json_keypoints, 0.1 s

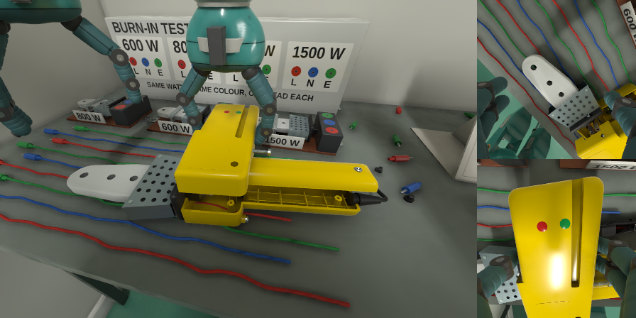R 427 92 99, 1 0 -100, 9 -100 0, 79, tips 0 -50 145, 12 46 147, -12 46 147. L 366 272 146, -1 0 -100, 80 -60 0, 110, tips 0 64 146, 12 -63 147, -12 -63 147. Base. Head 14 40. Camera 191 20 246, 75 18 -64, 23 -97 0
{"right": {"points": [425.5, 92.0, 218.9, 422.7, 141.2, 98.9, 431.3, 42.8, 99.0], "thumb": [0.0, -49.7, 145.2], "index": [11.5, 46.3, 146.8], "middle": [-11.5, 45.9, 146.7]}, "left": {"points": [367.1, 272.4, 266.4, 418.0, 232.6, 146.2, 314.6, 311.1, 146.6], "thumb": [0.0, 64.1, 145.6], "index": [11.5, -62.7, 146.6], "middle": [-11.5, -63.0, 146.9]}, "base": [0.0, 0.0, 0.000], "head": [0.237, 0.697]}

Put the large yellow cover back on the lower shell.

{"right": {"points": [426.8, 92.6, 209.9, 423.9, 133.1, 89.5, 431.2, 49.7, 90.4], "thumb": [0.0, -1.3, 131.6], "index": [11.5, 7.2, 138.8], "middle": [-11.5, 8.3, 138.7]}, "left": {"points": [367.1, 272.5, 266.3, 417.9, 232.8, 146.2, 314.8, 311.1, 146.5], "thumb": [0.0, 63.6, 145.4], "index": [11.5, -63.3, 147.2], "middle": [-11.5, -63.3, 146.9]}, "base": [0.0, -0.1, 0.000]}
